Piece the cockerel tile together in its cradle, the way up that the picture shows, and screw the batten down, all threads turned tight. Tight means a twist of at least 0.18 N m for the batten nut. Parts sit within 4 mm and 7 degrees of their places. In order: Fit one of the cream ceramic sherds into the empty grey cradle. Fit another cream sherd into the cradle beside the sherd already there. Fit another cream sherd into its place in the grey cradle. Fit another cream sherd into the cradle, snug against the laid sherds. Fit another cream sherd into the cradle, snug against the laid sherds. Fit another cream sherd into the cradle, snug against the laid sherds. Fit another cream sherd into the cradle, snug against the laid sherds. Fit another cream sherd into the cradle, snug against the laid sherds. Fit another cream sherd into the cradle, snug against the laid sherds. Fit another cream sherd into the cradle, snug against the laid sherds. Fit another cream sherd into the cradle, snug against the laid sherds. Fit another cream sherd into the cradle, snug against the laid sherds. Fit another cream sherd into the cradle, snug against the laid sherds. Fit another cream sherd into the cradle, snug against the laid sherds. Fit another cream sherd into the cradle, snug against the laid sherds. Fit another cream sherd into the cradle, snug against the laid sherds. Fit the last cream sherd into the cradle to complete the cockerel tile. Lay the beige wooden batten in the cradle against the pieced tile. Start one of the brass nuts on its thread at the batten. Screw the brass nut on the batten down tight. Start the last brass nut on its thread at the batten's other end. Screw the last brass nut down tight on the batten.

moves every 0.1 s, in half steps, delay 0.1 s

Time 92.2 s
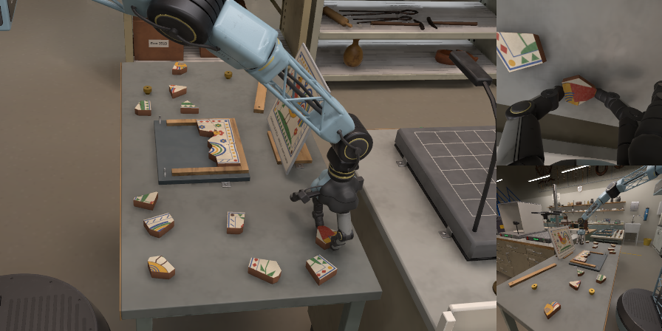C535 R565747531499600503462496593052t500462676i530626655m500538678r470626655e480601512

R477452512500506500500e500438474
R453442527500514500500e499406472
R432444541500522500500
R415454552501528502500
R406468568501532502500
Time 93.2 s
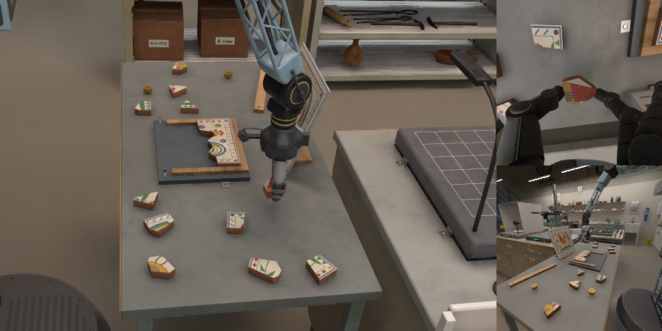C535 R529730561502600504512496599053t500462676i530626655m500538678r470626655e485556533

R421500581499540503500
R426498581501538502500
R426498578501536502500
R426498578499536503500
R423500580499536503500
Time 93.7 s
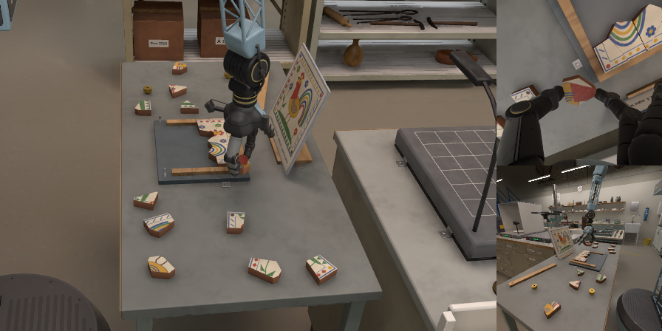C535 R508730582502600504548496588053t500462676i530626655m500538678r470626655e483549567

R423500583498538501500
R421500584498540501500
R417500586498540501500
R417502589500542500500
R431510589500540500500
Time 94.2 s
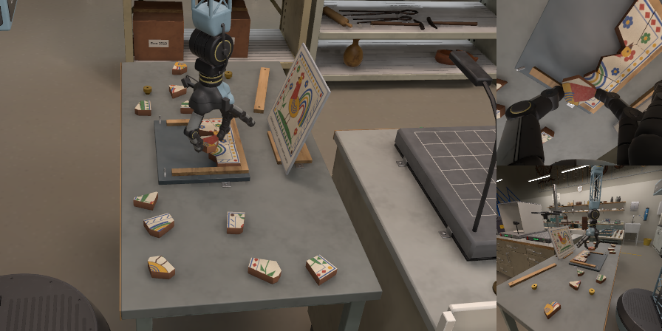C535 R487731606502600502577497563053t500462676i530626655m500538678r470626655e472546602

R452520585500536500500
R476522566500528500500
R492518543500518500500
R500510522500508500500
hold
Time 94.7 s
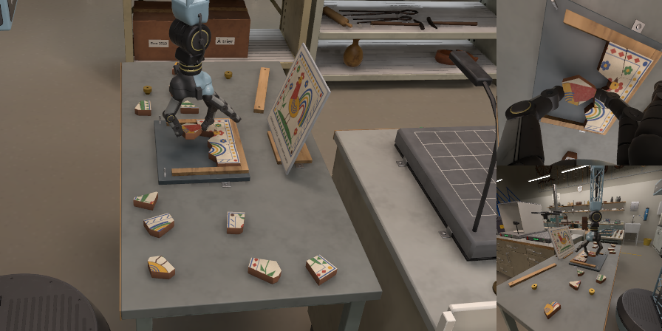C535 R478735624503600501592497540053t500462676i530626655m500538678r470626655e464551618

hold
hold
R500498500502502499500
hold
hold
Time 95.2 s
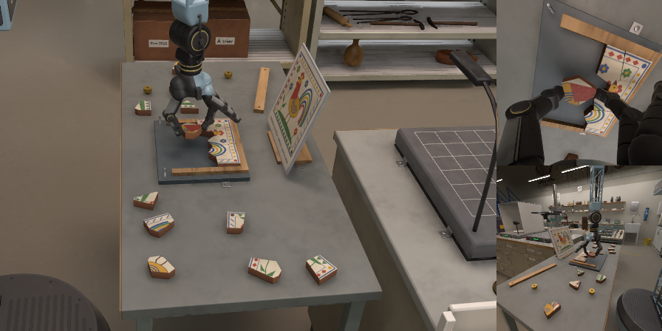C535 R478735624504600502592496539053t500462676i530626655m500538678r470626655e464551617

R501508497
R499516498498502501500
R499526498
R500528500
R499524498
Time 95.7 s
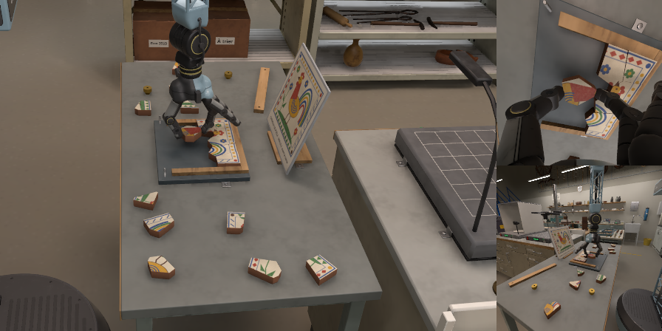C535 R478740624503600501592497538053t500462676i530626655m500538678r470626655e465556618

R500516500502500499500
R500508500
hold
hold
hold
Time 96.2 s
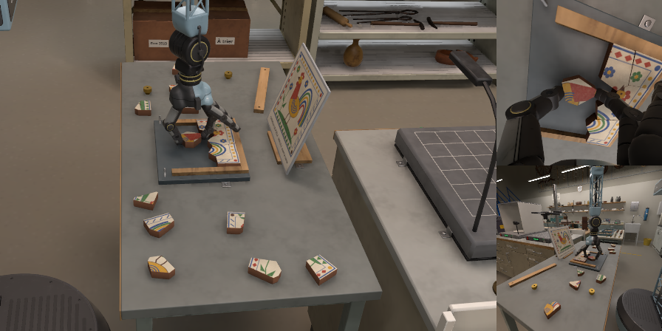C535 R478743624504600501592496538053t500462676i530626655m500538678r470626655e466558618

Rt500499499m500513500
hold
Rm500514500
R500500500m500505500
Rm500498500
Rm500496500
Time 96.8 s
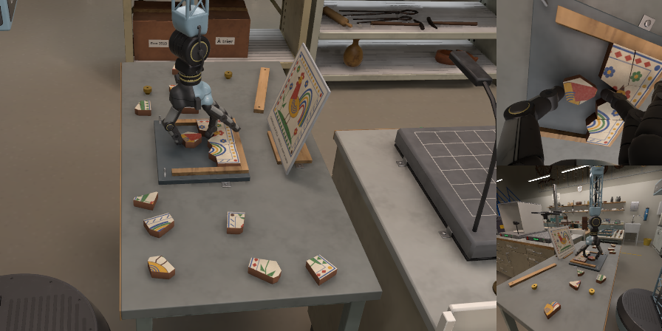C535 R478743624504600501592496538067t500461675i530626655m500551678r470626655e466558618

Rt500501501m500496500
hold
hold
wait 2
R499496498503500493500
R496494498506500484500
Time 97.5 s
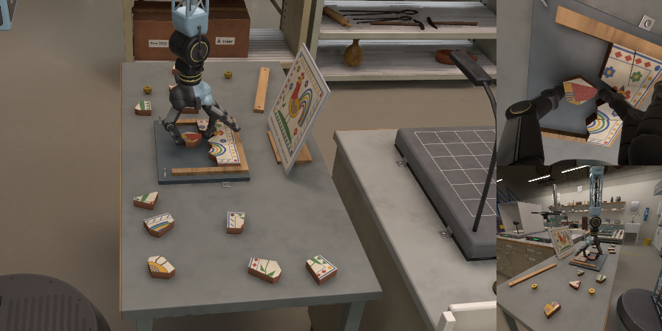C535 R478743624504600502592496538062t500461676i530626655m500547678r470626655e465558619

R490490499512500471500
R487488499515500464500e447510572
R487488499514500467500
R490492499510500475500
R494496499505500485500
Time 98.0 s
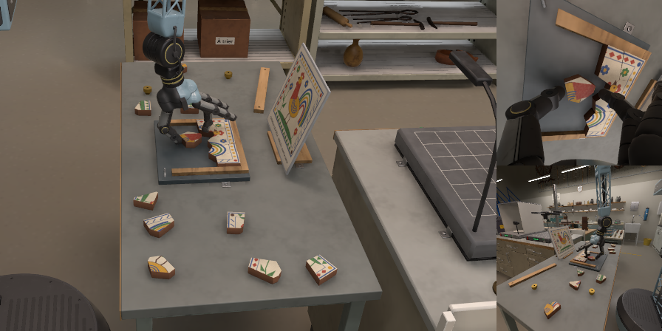C535 R476740624529595513588468536062t500462676i530626655m500547678r470626655e455560633

hold
hold
hold
hold
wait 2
R508500502
